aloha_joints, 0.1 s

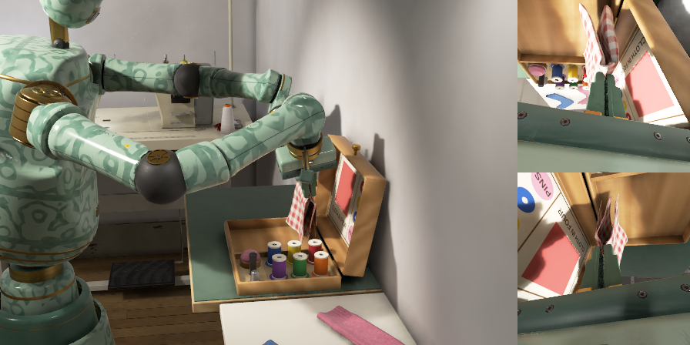R joints 85 47 -58 81 -119 101 -94, 618 -259 145, 18 43 -88, -98 0 -20, 4. L joints 98 -6 -81 52 109 -72 162, 620 -162 146, 19 -54 -82, 97 0 23, 2. Torso joints 239. Base. Camera 327 -1482 619, 14 93 -33, 99 -15 0
[1.715, -0.112, -1.415, 0.911, 1.904, -1.252, 2.832, 0.02, 1.475, 0.828, -1.020, 1.411, -2.074, 1.755, -1.641, 0.03, 0.239, 0.000, 0.000, 0.000]

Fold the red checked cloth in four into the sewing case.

[1.678, -0.080, -1.445, 0.997, 1.846, -1.203, 2.875, 0.00, 1.413, 0.861, -1.008, 1.476, -2.070, 1.708, -1.605, 0.05, 0.239, 0.000, 0.000, 0.000]
